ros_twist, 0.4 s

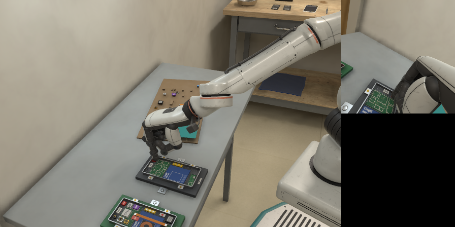R 484 442 37, 11 20 -97, 94 29 16, 0, tips 30 62 114, 25 65 176, 9 62 106, -14 57 94, -31 55 85. Base. Camera -75 927 706, 58 -58 -57, -74 -67 -5

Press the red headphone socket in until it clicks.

twist: {linear: {x: 0.001, y: 0.003, z: 0.070}, angular: {x: 0.00, y: 0.00, z: 0.00}}
gripper: {position: 0.000}
thumb: {thumb_x: 0.000, thumb_y: 0.000, thumb_z: 0.000}
index: {index_x: 0.000, index_y: 0.006, index_z: 0.001}
middle: {middle_x: 0.000, middle_y: 0.000, middle_z: 0.000}
ring: {ring_x: 0.000, ring_y: 0.000, ring_z: 0.000}
little: {little_x: 0.000, little_y: 0.000, little_z: 0.000}
cmd_vel: {linear: {x: 0.000, y: 0.000}, angular: {z: 0.000}}
